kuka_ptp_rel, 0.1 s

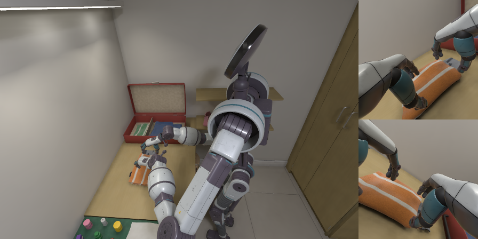R joints 19 6 -32 106 1 -64 13, 625 79 92, 21 9 -97, 90 38 23, 80, tips 21 8 153, 30 108 155, 5 108 155. L joints 23 55 -48 120 7 -54 76, 567 214 88, 21 -19 -96, -97 -11 -20, 80, tips 21 -8 153, 30 -108 155, 6 -108 154. Torso joints 570. Base. Camera -62 822 1056, 39 -73 -56, -90 -44 -6

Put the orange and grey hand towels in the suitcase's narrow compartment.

R: PTP_REL {A1 0.56, A2 1.23, A3 -1.28, A4 -0.34, A5 0.13, A6 0.70, A7 1.69}
R: GRIP(80.1)
L: PTP_REL {A1 -0.20, A2 -0.18, A3 -0.04, A4 -0.31, A5 -0.45, A6 0.30, A7 0.12}
L: GRIP(80.7)
